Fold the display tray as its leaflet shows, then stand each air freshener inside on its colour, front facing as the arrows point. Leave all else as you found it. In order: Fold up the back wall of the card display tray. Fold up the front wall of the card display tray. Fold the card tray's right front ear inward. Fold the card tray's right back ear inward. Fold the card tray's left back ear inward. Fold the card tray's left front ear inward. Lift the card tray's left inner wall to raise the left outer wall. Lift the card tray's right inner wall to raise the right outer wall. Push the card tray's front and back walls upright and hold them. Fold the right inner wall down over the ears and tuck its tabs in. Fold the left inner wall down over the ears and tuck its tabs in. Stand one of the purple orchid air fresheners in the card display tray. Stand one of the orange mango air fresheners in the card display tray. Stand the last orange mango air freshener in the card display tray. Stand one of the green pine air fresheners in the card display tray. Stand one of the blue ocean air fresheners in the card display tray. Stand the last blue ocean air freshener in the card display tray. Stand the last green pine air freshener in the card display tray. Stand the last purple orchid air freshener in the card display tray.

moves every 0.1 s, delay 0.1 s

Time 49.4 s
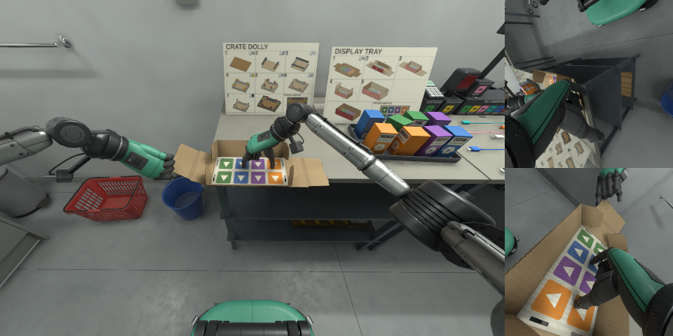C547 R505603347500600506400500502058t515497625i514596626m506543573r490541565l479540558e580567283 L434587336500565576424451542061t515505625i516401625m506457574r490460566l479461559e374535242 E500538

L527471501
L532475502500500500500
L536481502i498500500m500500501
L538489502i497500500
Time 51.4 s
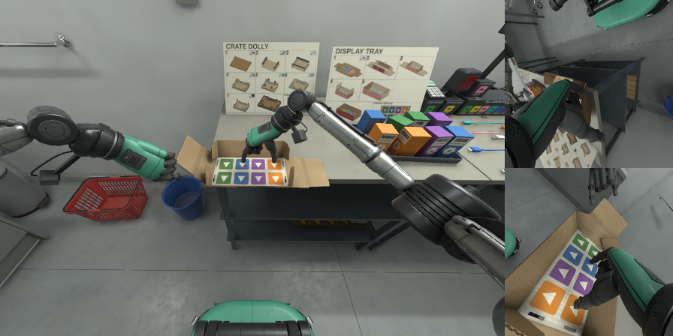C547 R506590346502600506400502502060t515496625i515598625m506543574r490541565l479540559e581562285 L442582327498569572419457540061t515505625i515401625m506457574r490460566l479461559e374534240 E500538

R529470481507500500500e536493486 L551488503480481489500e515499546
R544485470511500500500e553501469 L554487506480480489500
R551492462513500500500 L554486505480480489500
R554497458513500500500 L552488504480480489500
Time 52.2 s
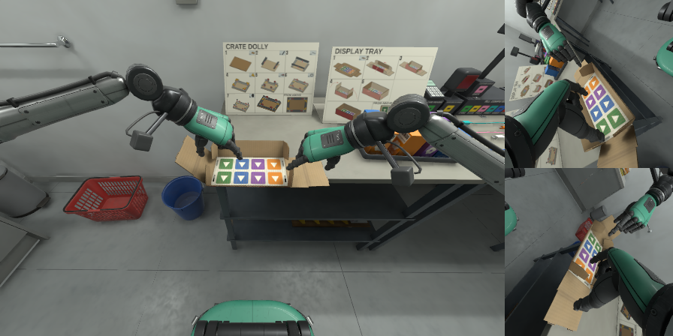C547 R543582321502592540400503500062t514495624i515599625m506543574r490541566l479539559e622552246 L483576333497598521400496503061t515505625i515402625m506457574r490460566l479461559e394534276 E500538

R534513487515485489500 L525521540485497499500e546508535
R526515496515480485500 L517530535489499499500e540513526
R523518501515478484500 L509539523494500500500
R522520503515478484500 L503545510499500500500
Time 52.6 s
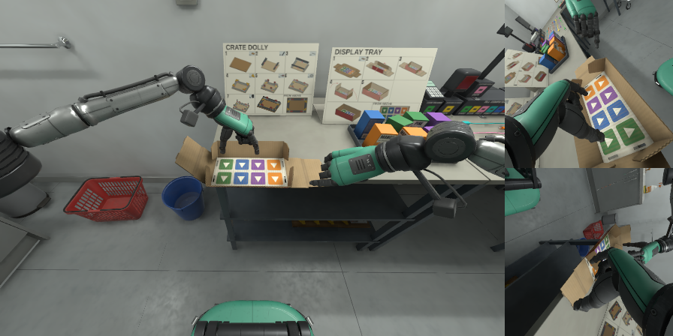C547 R556588319506580560405523478062t514495624i515599625m506543574r490541566l479539559e628539233 L491588345498600504400498501061t515505625i515402625m506457574r490460566l479461559e410539286 E500538

R522520504515478483500 L500546502
R520523506514481485500 L499540500
R516527508510486490500 L499529500
R510530511506492494500 L499518500
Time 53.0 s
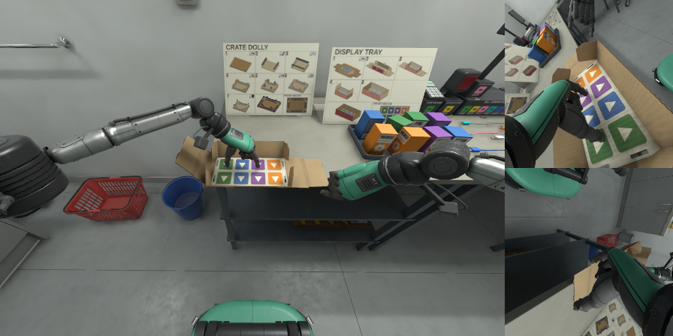C547 R564597322502566575420547461062t514495624i515599625m506543574r490541566l479539559e628537231 L491604346498600504400498501061t515505625i515402625m506457574r490460566l479461559e412546286 E500538

R505529512 L500512500e500502500
R501524510500499499500 L499514499
R501516507
R501509505
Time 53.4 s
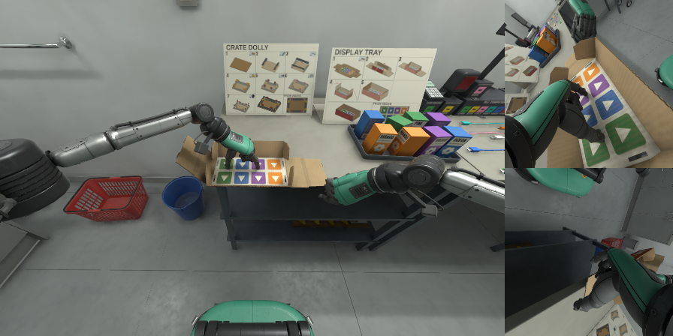C547 R565606326501564577423550460062t514495624i515599625m506543574r490541566l479539559e627545235 L491604346500600506400500501061t515505624i514402625m506457574r490460566l479461559e412546287 E500538

Li501499500
hold
Lt500499500
Li501498500
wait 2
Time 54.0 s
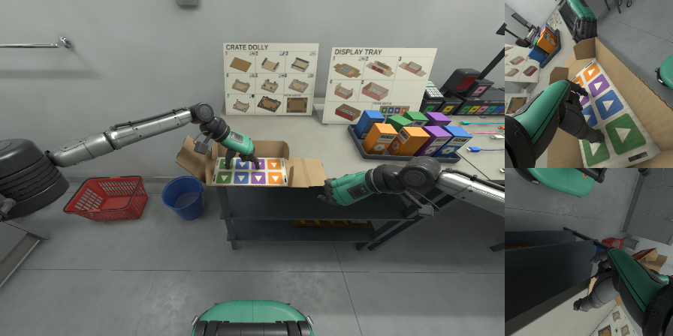C547 R565607327501564577423549460062t514495624i515599625m506543574r490541566l479539559e627545235 L491604346500600506400500501061t515505624i515402626m506457574r490460566l479461559e412546287 E500538

R501500502
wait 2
Li501497500
Lt500499500
R500501504
R501501514
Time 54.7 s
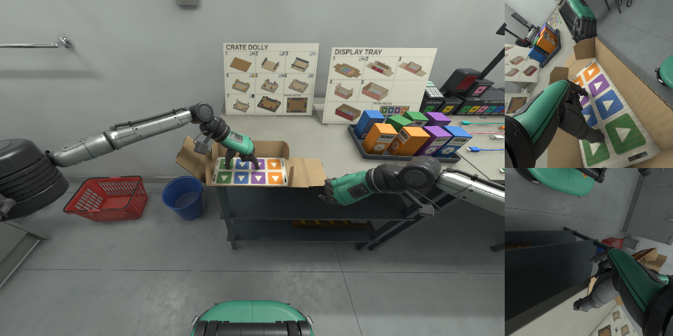C547 R565606327501564577423550460062t514495624i515599625m506543574r490541566l479539559e627546235 L491604346500600506400500501061t515505624i515402626m506457574r490460566l479461559e412546287 E500538

R501502524500500501500
R501499525
R501494520 Li501497498
R502481512
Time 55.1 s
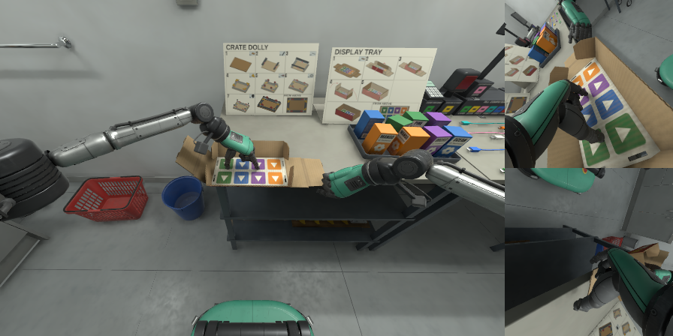C547 R566606335501564577423549460062t514495624i515599625m506543574r490541566l479539559e624553240 L491604346500600506400500501061t515505624i515402626m506457574r490460566l479461559e412546287 E500538

R501470505 Li501497498
R498463503i500499500 L499513500
R493463502 Lt500498501
R486464503
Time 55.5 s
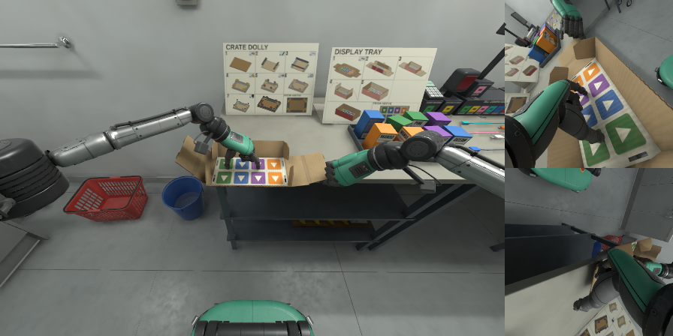C547 R565593336501564577423549460062t514495624i515599625m506543574r490541566l479539559e624550241 L491604347500600506400500501062t515505624i515401624m506457574r490460566l479461559e412546287 E500538

R481466502i499499500
R475469503e493504519 Li501498500
R471473503 Li501499501
R466479503
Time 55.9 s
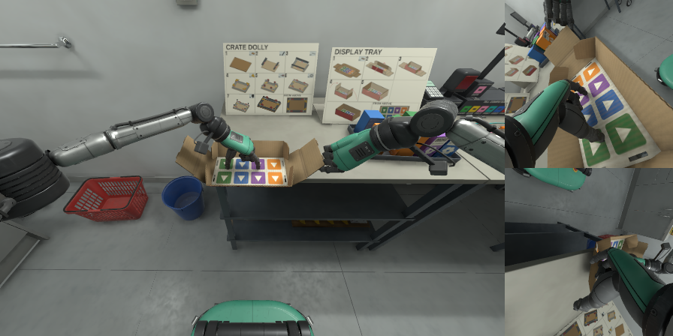C547 R556579336501564577423549460061t515495624i515598625m506543574r490541566l479539559e621552249 L491604347500600506400500501061t515505625i515401624m506457574r490460566l479461559e412546287 E500538

R463485502
R463493502i499500500
R464499502
R467504503
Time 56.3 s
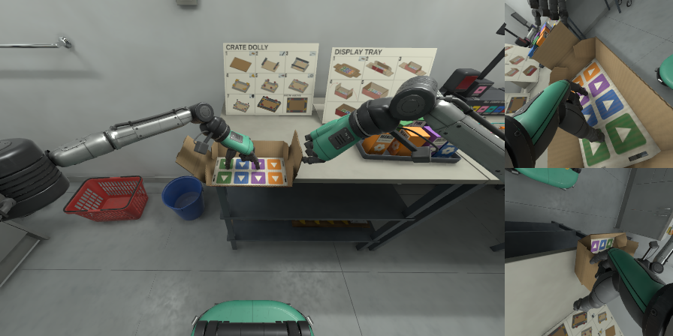C547 R542574337501564577423549460060t515495624i515597626m506543574r490541566l479539559e614557260 L491604347500600506400500501061t515505625i515401625m506457574r490460566l479461559e412546287 E500538

R470507503 Lt499498500
R475509503i499502499
R483508502i499503499
R504501502i499505499 Lt499498500
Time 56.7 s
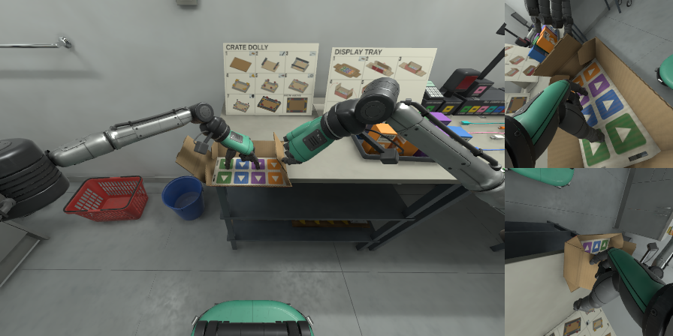C547 R530576337501564577423549460059t515495624i515594626m506543574r490541566l479539559e608560266 L491604347500600506400500501061t515505624i515401625m506457574r490460566l479461559e412546287 E500538

R525494501i499507499
R541494501
R531498501i501504499
hold
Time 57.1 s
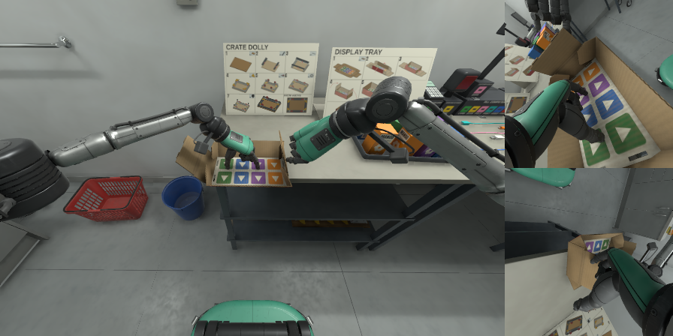C547 R540574337501564577422549460062t515495624i514600625m506543574r490541566l479539559e615557259 L491604347500600506400500501061t515505624i515401625m506457574r490460566l479461559e412546287 E500538

Li501499500
Ri500501500 L500501502500500500500
hold
Ri500499500
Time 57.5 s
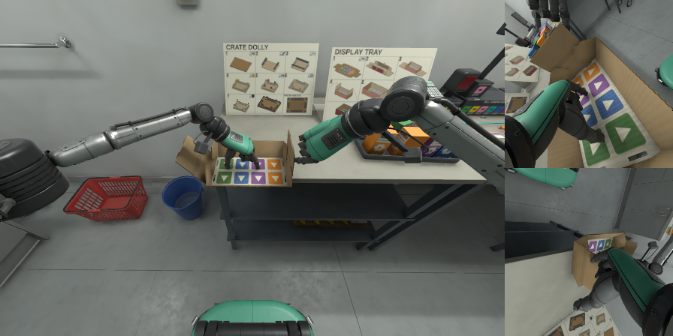C547 R541574336501564577422549460063t515495624i515601625m506543574r490541566l479539559e615556258 L491604346501600506400501501061t515505624i516400625m506457574r490460566l479461559e411546286 E500538

Li500501500
Ri500499500 Li499501500
R500500500
R502500500 L499502500
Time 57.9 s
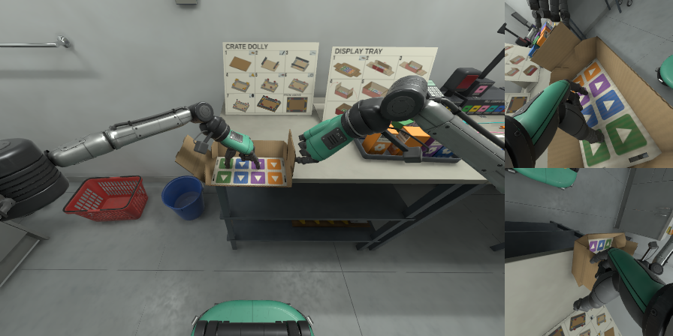C547 R541574336501564577422549460062t515495624i515599625m506543574r490541566l479539559e615556258 L491604346500600506400500501062t514505624i515400625m506457574r490460566l479461559e411546286 E500538

R509500499 L499507498499500501500
R519501498 L498511496499501502500i500502501
R532509499i500499500 Lt501498501
R540518497 L498509497i501503501
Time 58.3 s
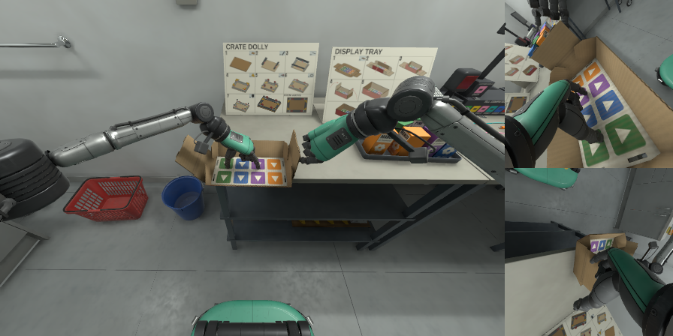C547 R547575336501564577422549460061t515495624i515599625m506543574r490541566l479539559e619554253 L491604346499600506400499501061t512504624i513400625m506457574r490460566l479461559e412546286 E500538

R533519483 L498493498499500501500t503499501
R517515469499501500500 L498474499t504499501
R497510466493506503500i500501500 L498457500t503500500i502503500e496480502
R483508472486512506500 L499453499500499500500t501505499i501496499e497477502
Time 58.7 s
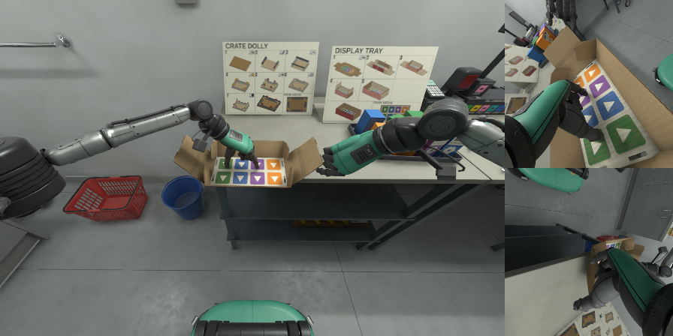C547 R557581327502565576422548460061t515495624i515598625m506543574r490541566l479539559e626544238 L490597345499600505400499501059t515503625i515403626m506457574r490460566l479461559e410542286 E500538

R473507481481516508500 L501464501499493501500t499509498i500491498
R468507487479518510500 L502476504498486501500t499508498
R466507488478519510500 L502488505497478502500
R466507488478520510500 L501493504496473502500
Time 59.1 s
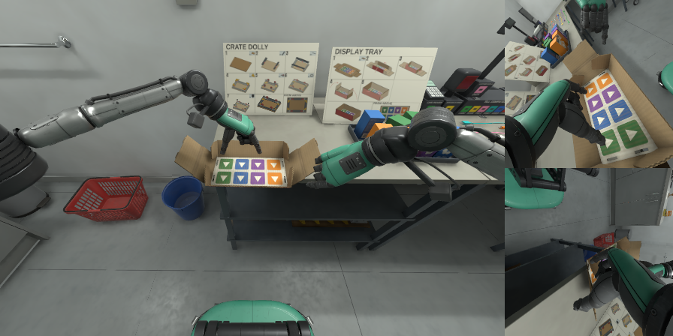C547 R547585319507583555409528470061t515495624i515599625m506543574r490541566l479539559e621554247 L491584346497600503401498488071t515512623i515395624m506457574r490460566l479461559e409536286 E500538

R467506487479520510500 L502496503496472502500
R467507487479519510500 L502496502497472502500e498486499
R468507488479519510500 L503496503497471502500e500485500
R470507488480518510500 L502497504497471502500e504486502
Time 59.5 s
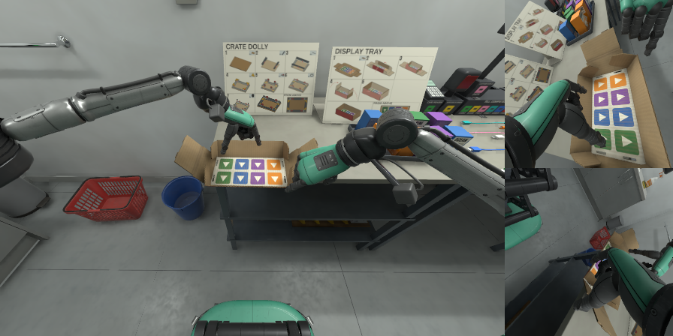C547 R533589312506597525401508491061t515495624i515599625m506543574r490541566l479539559e614562255 L491582347494600496414493450072t515512623i515394624m506457574r490460566l479461559e408531286 E500538

R481505492487512507500 L502498504496471502500e506488503
L502497504497471502500
L502497504497471502500
R500499500500500500500 L502496504497471502500
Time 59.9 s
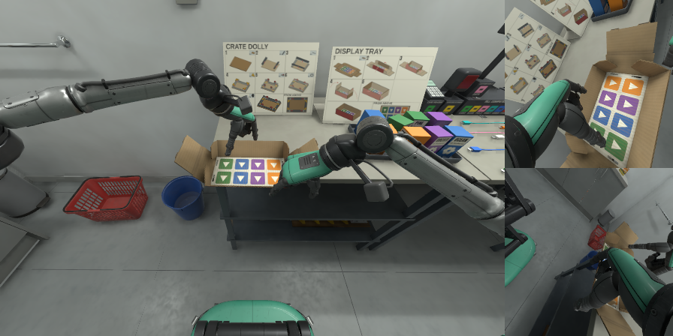C547 R526590309500600509400500505061t515495624i515599625m506543574r490541566l479539559e612564256 L492581349494599489441488420072t515512623i515394624m506457574r490460566l479461559e411526287 E500538

L501497504496471502500
L502497504496471502500e516490506
L502497504496472502500e519489507
L502497504497474503500
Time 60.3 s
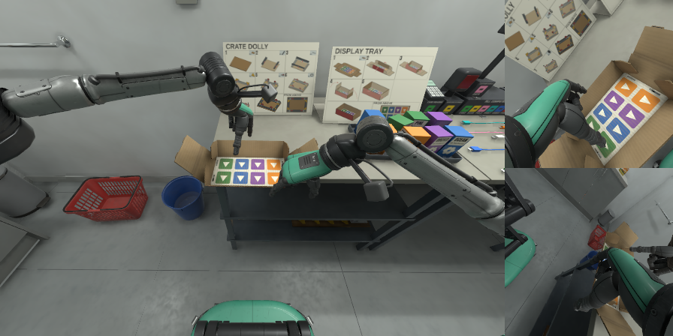C547 R526590309500600509400500505061t515495624i515599625m506543574r490541566l479539559e612564256 L493580350498598481479481404072t515512623i515394624m506457574r490460566l479461559e418522290 E500538

L501498502498483502500
L500499501
L499500500500499500500
hold
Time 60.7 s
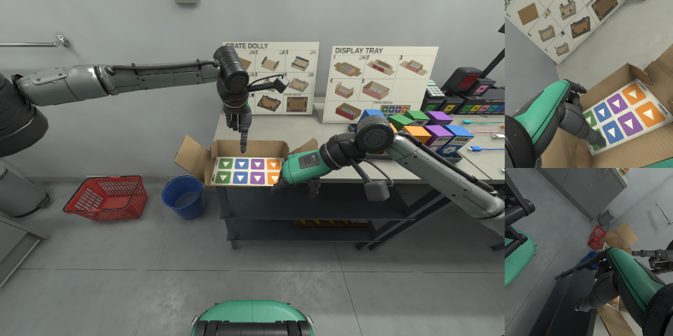C547 R526590309500600509400500505061t515495624i515599625m506543574r490541566l479539559e612564256 L493579351500598479499479402072t515512623i515394624m506457574r490460566l479461559e421521291 E500538

L500500499
hold
R500500499
R500500498
hold
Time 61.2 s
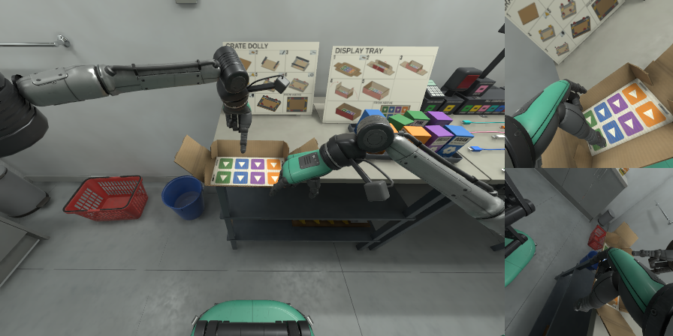C547 R526590309500600509400500505061t515495624i515599625m506543574r490541566l479539559e612564255 L493579351500598479499479402072t515512623i515394624m506457574r490460566l479461559e421521291 E500538

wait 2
Lt500501500i500498500m500500501
Lt500506497i502492496m500498511r500500506l500500501
Lt500514492i504481489m498474534r498493527l501500515
Lt502519487i505479485m498435538r496457547l497480540
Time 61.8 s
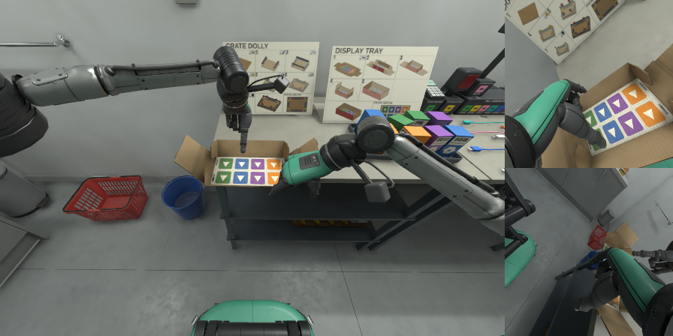C547 R526590308500600509400500505061t515495624i515599625m506543574r490541566l479539559e612564255 L493579351500598479499479402078t515516621i516391623m506456581r490460570l479461560e421521291 E500538

Lt501517487i504483487m498420521r496424537l492438539
Lt503511490i503491491m500442501r500424512l489417509
Lt499505495i501496495r499453493l493434484
Lm500490495l499474484
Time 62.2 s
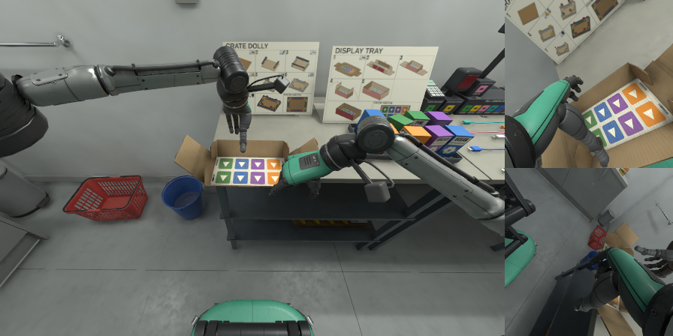C547 R526590308500600509400500505061t515495624i515599625m506543574r490541566l479539559e612564255 L493579351500598479499479402096t517536607i521371608m504377611r487384612l470391599e421521291 E500538

Lr500490494l501493492
Rm500500501 Ll500497496
Rt500498500i502502500m499501511
Rt500496500i505505500m499510532 Ll499497496
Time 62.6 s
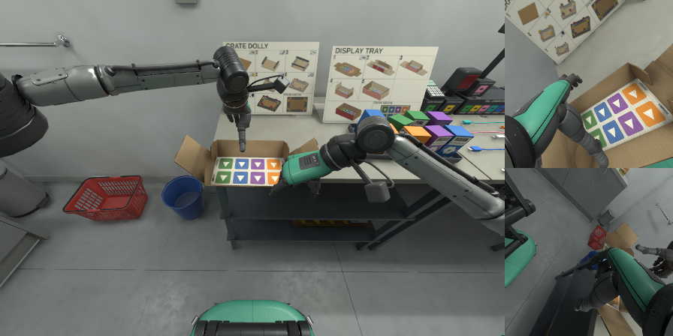C547 R526590308500600509400500505062t515495624i515599625m506543575r490541566l479539559e612564255 L493579351500598479499479402096t515536606i521370607m504370608r488370605l470378587e421521291 E500538

Rt501494499i507506499m499538546
Rt501495499i506504499m501559537
Rm501544519
Ri502502499m501526502
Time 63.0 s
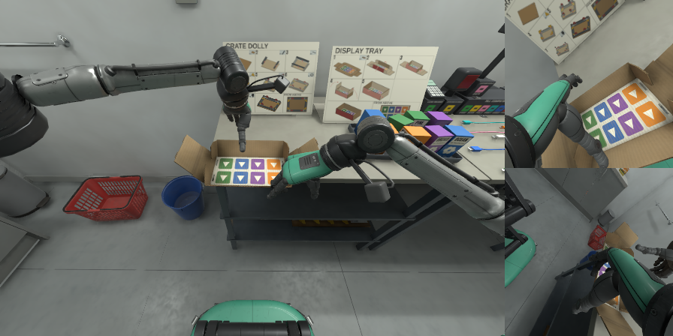C547 R526590308500600509400500505093t515488623i522604625m506588625r490541566l479539559e612564255 L493579351500598479499479402096t515536606i521370607m504370608r488370604l470377586e421521291 E500538

Rm500511499
hold
R499501501t500505501i500497500m500496500 L500505500
R498504503i500498500m500495500 L501515501
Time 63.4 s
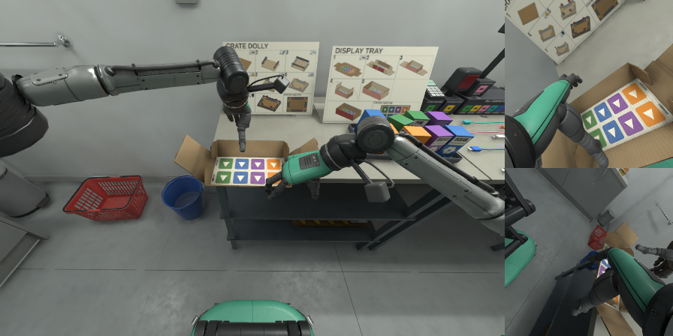C547 R526590309500600509400500505096t515488623i523601626m506605625r490541566l479539559e612564256 L493579351500598479499479402096t515536606i521370607m504370608r488370604l470377586e421521291 E500538

R496507505t500506501i500499499m500495500 L501523502
R496508506i501503498m500498500 L500525503
R496508507500501500500i501504498 L500524503
R496507506i501505498 L500525502
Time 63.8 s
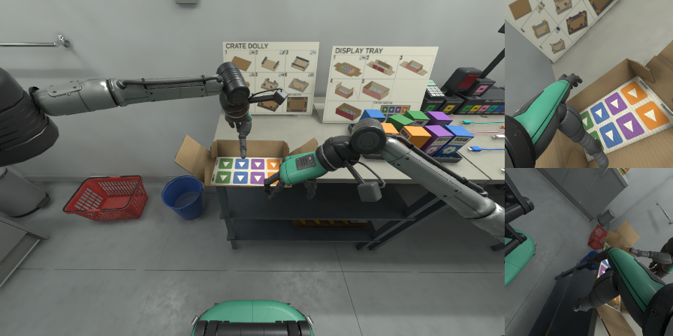C547 R525593311500600509400500505088t515495624i523595627m506599625r490541566l479539559e610566257 L494588352500598479499479402096t515536606i521370607m504370608r488370604l470377586e422526292 E500538

R497505507t500505501i500506498m500498500 L500519499501501500500
R499502510t499500500i500507498m501500500 L500509493502501500500e495501498
R500499513i500503498 L500501489502500500500e493496497
R500497513i500502498m500501500 L499499487502499500500e493495497
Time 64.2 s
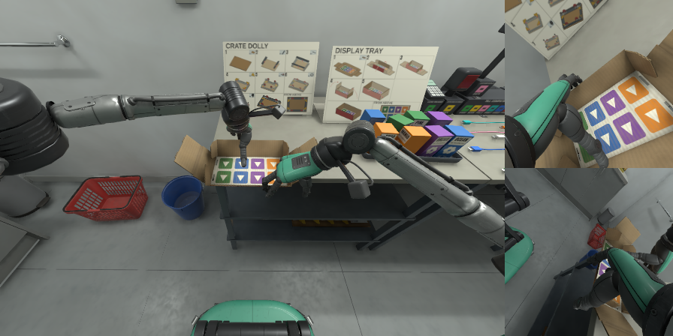C547 R524595314500600508400500506087t515497625i523598627m507598625r490541566l479539559e608567259 L494595351500598480498480402096t515536606i521370606m504370608r488370604l470377586e421528291 E500538

R500498513t500499500i500502499 L499499487502500500500
R500498514 L500499487
R500499514i501504498 L499500487501500500500i500502502
R501499514t500502500i501508498m499499500 L500500487501500500500
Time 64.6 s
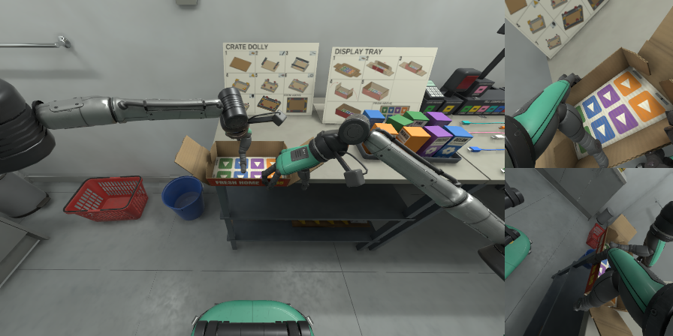C547 R524594320500600509400500505087t515495625i523595627m507599625r490541566l479539559e605568263 L494594346500599483498483401096t515536606i521369605m504370608r488370604l470377586e418527290 E500538

R500499510t500507501i500505498m499496500r500500499l500500499 L500501489503500500500i500503503
R500499505t500513502i500501500m499493501r500500497l500500497 L500503493506500500500
Rt500513501i500496501l501500497 L500505496508500500500
Rt500494499i500499499m499504500r500500502l500500501 L500505497509500500500i501503502
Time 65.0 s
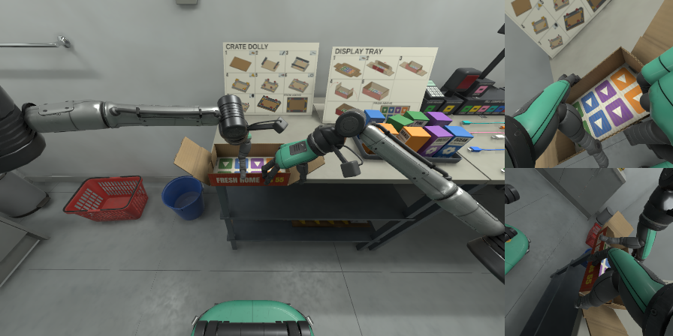C547 R524594323500600509400500505078t515504626i523599626m507594625r490541564l478540557e604568264 L493595343500599490499490401096t515536606i521369606m504370608r488370604l470377585e416527289 E500538

Ri500502498r500500502l500500502 L500504498507500499500t500495505m500505505r500504505l502504505
Rm499508499r500500502 L500502500504501499500i500502501
Ri501506498m498506499r500500501l501500501 L501500502t500494505i500501501m500509508r500510508l502508508
Lt500498501i500503502m500501500r500504503l500501500
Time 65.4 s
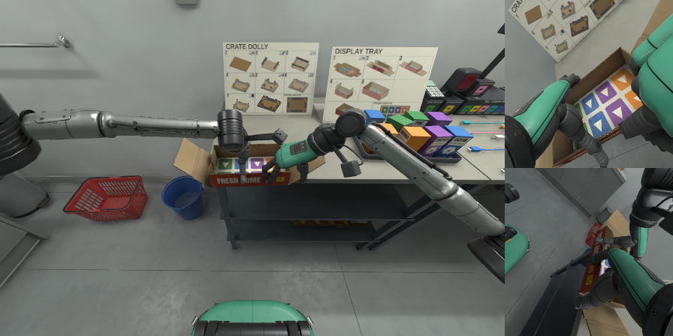C547 R524594324500600509400500506087t515496625i523596627m507599625r490540565l478539559e604568264 L493596343501600498498498400096t515534609i521370607m504373612r488373608l471381590e414528289 E500538

Rm499502500 L500501502t500497501i500504502
Rm499501500 L500501501t500495503i500505503m501500498l499497498
R501498493t500505500i500502499m500494501 Lt500494504i500503502m501502501
R504496481t500511500i500496499m500488501 Ll500499499
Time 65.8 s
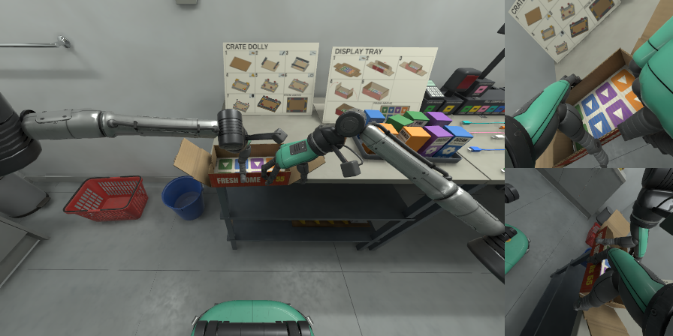C547 R524594323500600509400500506089t515496625i524597627m506601625r490540566l479539559e605567264 L493596343500600498498498400096t515533609i521373608m504374612r488375610l471383592e414528289 E500538

R516495475t500511500i500496498m501488500 L500501501i500503502r500502501
R533494479t500503500m501490500 Lt500494504i500503503
R549494487t500503500i500494499m500495500e533475466 Li500504503m500502501
R558495494t500504500i500501500m500498500 Lt500493504i500505503
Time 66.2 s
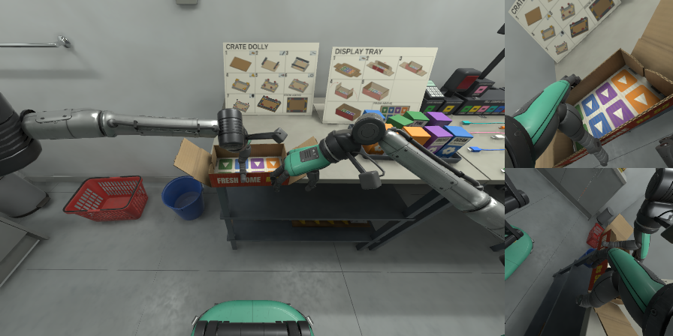C547 R533592315500600509400500506070t515505625i524592625m507587625r490540566l479539559e616562253 L494596343501600498498498400096t515531611i521373609m504375612r488376611l472382592e415528289 E500538

R562495499t501515499i500496501m500495499r500500498l500500498 Lt500492505i500506504m500503502r500502501l500501501
R563496500t500501500i500496500m500499500r500499500l500499500 Lt500491505
R557497509499500504500t500506500i500494500m500496500r500500499l500500499 Lt500491505m500503501
R548500523498499510500t499494500i500498499m500502500r500500501l500500501 Lt500491505i500507504m500504501r500502501
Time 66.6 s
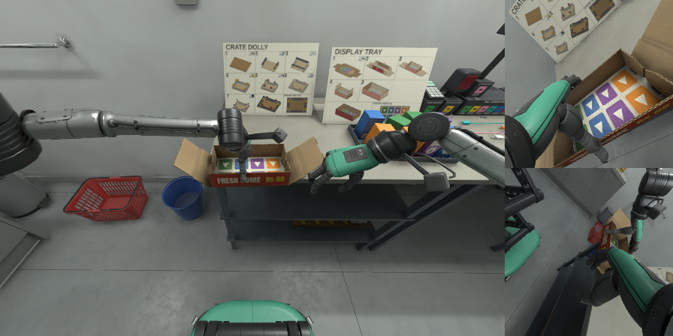C547 R558590314500600509400499506058t515513625i524587626m506584625r490540565l479539559e625550240 L494596343501600498498498400096t515529613i520374610m504376613r487377611l472383593e414528289 E500538

R535505538497498516500t500496500 Lm500504502
R521509548497497520500
R510510548497497521500
R505509543497498518500 Lt499493504i500508505m500505502r500503501l500501501
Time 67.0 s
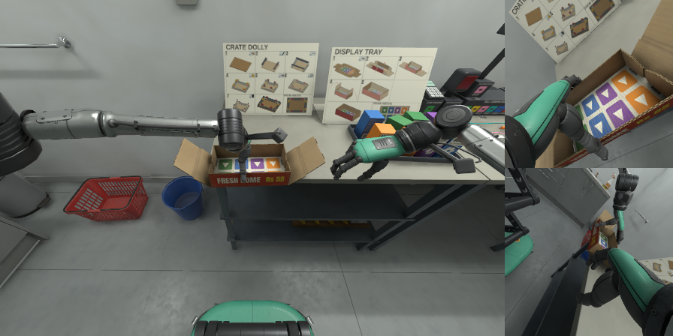C547 R571592330475597505403475503062t515509625i524586625m506585625r490540566l479539559e616561251 L493596343501600498498498400096t516527614i520374610m504376614r487377611l472383593e414528289 E500538

R502507533498498513500
R500505521499499508500
R499502511499499504500 Lt499490505i501508505m501505502r501501501l500501501
hold
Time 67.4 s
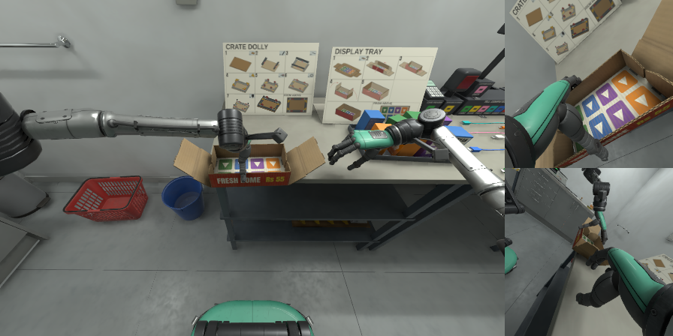C547 R571594341458591501409458502062t515509625i524586625m506585625r490540566l479539559e608564262 L494596343501600499498499400096t515528614i520375611m504377614r487378611l472384594e414528289 E500538

R499500501500500500500 Lt499488505i501509505m501505502
L500502499499500501500t499487506i500510506m500506503r500503502l500501501
hold
Lt499487506i500512506m500508503r500504502
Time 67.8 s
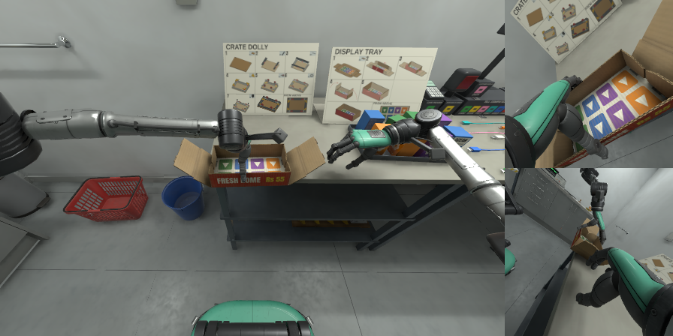C547 R571594342458591501409458502062t515509625i524586625m506585625r490540566l479539559e607564263 L494596343500600499498499400096t515526615i521375611m504377615r488378612l472385595e415528289 E500538

R492497505500498500500 Lt500485506r500505502
R478493514500495500500 Lt500483507i500513507m500508503
R466485516501495499500e485495521
R461475509503498498500e495496509 Lt500482508i500514507m500509503
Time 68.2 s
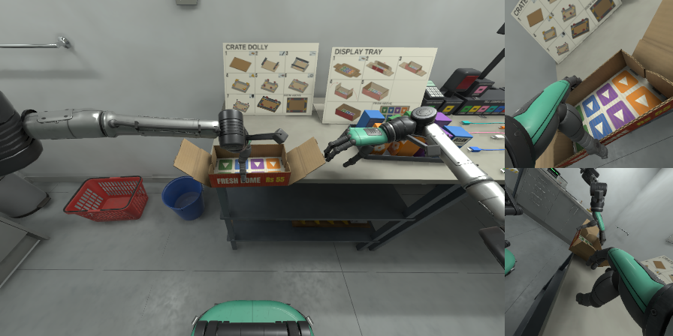C547 R565592346458591499409458498062t515509625i524586625m506585625r490540566l479539559e603563269 L494596343500600500498500400096t516526615i521376612m504378615r487379612l472386595e415528289 E500538

R460471501505502496500e504498497
R459473497507503494500e506499494 Lt499479508i500515507
R459480496509503491500 Le500497500
R458486497510503488500
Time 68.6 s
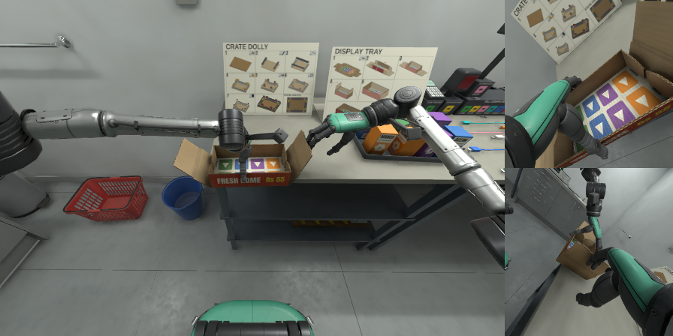C547 R549582346465593507406465497062t515509625i524586625m506585625r490540566l479539559e604562268 L494596343500600499498499400096t515526615i520376612m504378615r487379612l472386595e415527289 E500538

R460492497510503486500
R461497497509502485500 Lr500505502
R466503497507501485500t500501500i500499501m500500501 Lt500490505i500507504m500504502r500502501
R472508498506500485500 L499502500t501500500i500500501m500500501r501500500
